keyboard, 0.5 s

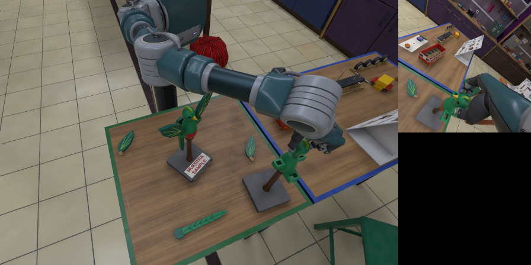R 264 428 271, -2 100 1, 94 2 35, 33, tips 14 22 125, 23 69 126, 6 70 126, -10 43 56, -22 42 51. Base. Camera 748, 2 81 58, 100 -3 0

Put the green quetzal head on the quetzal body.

> d1 f10 w4 e1 l1 x14
